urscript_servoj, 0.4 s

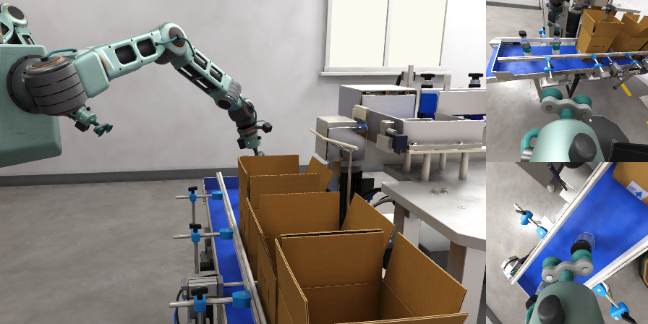R joints 110 -7 -18 66 -7 -29 -93, 726 -314 215, 28 -21 -94, -95 -20 -24, 0. L joints 131 36 19 142 -20 18 87, 409 85 324, 36 -75 -55, -92 -39 -7, 40. Torso joints 627. Camera -417 -1115 578, 77 59 -25, 61 -80 0
servoj([1.9172, -0.1191, -0.3101, 1.1477, -0.1213, -0.5037, -1.6209]) # right
rq_move(255) # right
servoj([2.2792, 0.6305, 0.3242, 2.4864, -0.3429, 0.3215, 1.5148]) # left
rq_move(0) # left
set_torso([0.627])

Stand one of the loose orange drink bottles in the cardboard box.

servoj([1.8325, -0.0706, -0.3044, 1.0270, -0.1406, -0.5588, -1.6264]) # right
servoj([2.2782, 0.6276, 0.3258, 2.4845, -0.3425, 0.3215, 1.5178]) # left
